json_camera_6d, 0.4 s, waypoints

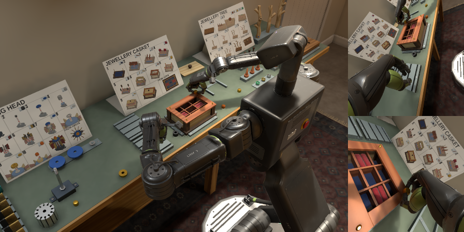R 114 -121 1698, -4 72 70, -96 -22 17, 7, tips 18 31 106, 18 63 108, 7 44 65, -10 40 58, -21 41 53. L -51 97 1392, 2 74 67, -13 66 -74, 13, tips 15 -33 124, 23 -61 125, 6 -61 126, -9 -40 66, -21 -39 59. Base. Camera 1125, -1 -75 -67
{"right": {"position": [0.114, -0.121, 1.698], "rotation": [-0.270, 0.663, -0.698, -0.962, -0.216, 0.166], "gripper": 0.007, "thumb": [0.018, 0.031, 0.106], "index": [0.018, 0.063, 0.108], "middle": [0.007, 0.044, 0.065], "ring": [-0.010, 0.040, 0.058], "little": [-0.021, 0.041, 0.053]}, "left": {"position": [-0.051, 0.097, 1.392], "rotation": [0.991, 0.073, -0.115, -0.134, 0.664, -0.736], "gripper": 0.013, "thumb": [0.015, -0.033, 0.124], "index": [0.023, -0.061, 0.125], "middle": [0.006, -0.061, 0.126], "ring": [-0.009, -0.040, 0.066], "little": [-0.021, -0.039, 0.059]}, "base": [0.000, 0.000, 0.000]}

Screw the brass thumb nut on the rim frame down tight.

{"right": {"position": [0.114, -0.120, 1.699], "rotation": [-0.886, 0.293, -0.360, -0.462, -0.626, 0.628], "gripper": 0.000, "thumb": [0.019, 0.039, 0.103], "index": [0.020, 0.052, 0.103], "middle": [0.007, 0.045, 0.063], "ring": [-0.010, 0.041, 0.057], "little": [-0.022, 0.042, 0.051]}, "left": {"position": [-0.051, 0.097, 1.392], "rotation": [0.991, 0.073, -0.115, -0.134, 0.664, -0.736], "gripper": 0.013, "thumb": [0.015, -0.032, 0.124], "index": [0.024, -0.062, 0.126], "middle": [0.006, -0.061, 0.126], "ring": [-0.009, -0.040, 0.066], "little": [-0.021, -0.040, 0.059]}, "base": [0.000, 0.000, 0.000]}
